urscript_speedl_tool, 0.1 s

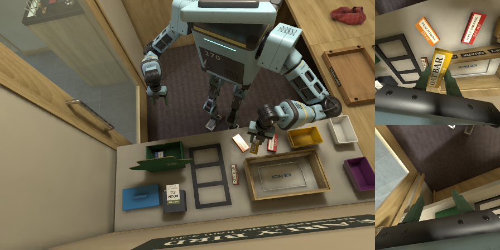R -307 1037 601, -3 97 -25, 100 1 -10, 68. L 219 969 305, -8 97 -24, 95 0 -31, 35. Base. Camera 1182, -12 91 39, 99 13 0

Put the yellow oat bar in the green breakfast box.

speedl(in_tool([0.000, 0.000, 0.000, 0.00, 0.00, 0.00]), a=5) # right
rq_move(97) # right
speedl(in_tool([0.011, -0.281, 0.016, 0.00, 0.00, 0.00]), a=5) # left
rq_move(184) # left
set_base([0.000, 0.000, 0.00])
